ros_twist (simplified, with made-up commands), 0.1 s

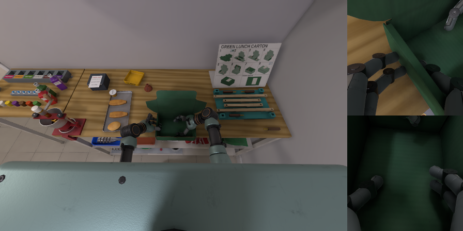R 422 -20 21, 0 72 -70, 99 9 9, 69, tips 0 -42 145, 12 43 147, -12 46 147. L 443 111 39, 54 -40 -74, -59 -81 1, 18, tips 0 24 144, 12 -17 146, -12 -5 145. Base. Head 1 62. Camera 109 1 761, 47 0 -88, 1 -100 0

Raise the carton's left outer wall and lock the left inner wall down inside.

right_twist: {linear: {x: 0.000, y: 0.000, z: 0.000}, angular: {x: 0.00, y: 0.00, z: 0.00}}
right_gripper: {position: 0.070}
right_thumb: {thumb_x: 0.000, thumb_y: 0.000, thumb_z: 0.000}
right_index: {index_x: 0.000, index_y: 0.000, index_z: 0.000}
right_middle: {middle_x: 0.000, middle_y: 0.000, middle_z: 0.000}
left_twist: {linear: {x: -0.001, y: -0.001, z: -0.007}, angular: {x: 0.00, y: 0.00, z: 0.00}}
left_gripper: {position: 0.003}
left_thumb: {thumb_x: 0.000, thumb_y: 0.000, thumb_z: 0.000}
left_index: {index_x: 0.000, index_y: 0.000, index_z: 0.000}
left_middle: {middle_x: 0.000, middle_y: 0.000, middle_z: 0.000}
cmd_vel: {linear: {x: 0.000, y: 0.000}, angular: {z: 0.00}}
head: {pan: 0.00, tilt: 0.00}
